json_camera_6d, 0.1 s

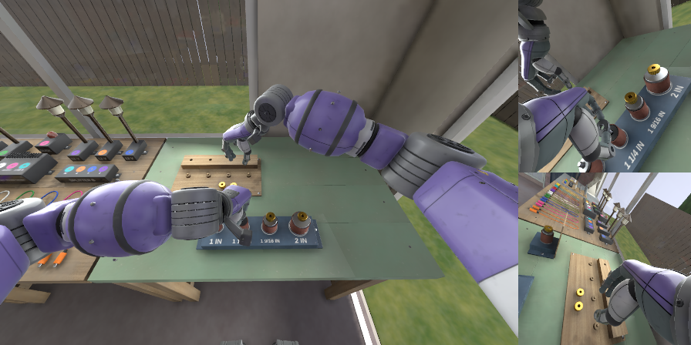R -65 -44 542, 0 67 75, -87 -37 33, 32, tips 15 24 124, 24 70 125, 7 71 126, -10 41 66. L -48 120 472, -1 67 75, -34 70 -63, 14, tips 17 -26 107, 18 -66 108, 6 -45 63, -10 -42 56. Base. Head 0 48. Camera 528, 0 -67 -74
{"right": {"position": [-0.065, -0.044, 0.542], "rotation": [-0.501, 0.645, -0.578, -0.866, -0.374, 0.333], "gripper": 0.032, "thumb": [0.015, 0.024, 0.124], "index": [0.024, 0.070, 0.125], "middle": [0.007, 0.071, 0.126], "ring": [-0.010, 0.041, 0.066]}, "left": {"position": [-0.048, 0.120, 0.472], "rotation": [0.940, 0.258, -0.223, -0.341, 0.700, -0.627], "gripper": 0.014, "thumb": [0.017, -0.026, 0.107], "index": [0.018, -0.066, 0.108], "middle": [0.006, -0.045, 0.063], "ring": [-0.010, -0.042, 0.056]}, "base": [0.000, 0.000, 0.000], "head": [-0.001, 0.837]}

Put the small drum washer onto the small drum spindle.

{"right": {"position": [-0.065, -0.044, 0.542], "rotation": [-0.501, 0.645, -0.577, -0.865, -0.374, 0.333], "gripper": 0.032, "thumb": [0.015, 0.024, 0.124], "index": [0.024, 0.069, 0.125], "middle": [0.007, 0.071, 0.126], "ring": [-0.010, 0.041, 0.065]}, "left": {"position": [-0.048, 0.121, 0.473], "rotation": [0.940, 0.254, -0.227, -0.341, 0.699, -0.629], "gripper": 0.000, "thumb": [0.017, -0.029, 0.105], "index": [0.018, -0.062, 0.106], "middle": [0.006, -0.045, 0.063], "ring": [-0.010, -0.042, 0.056]}, "base": [0.000, 0.000, 0.000], "head": [-0.001, 0.837]}
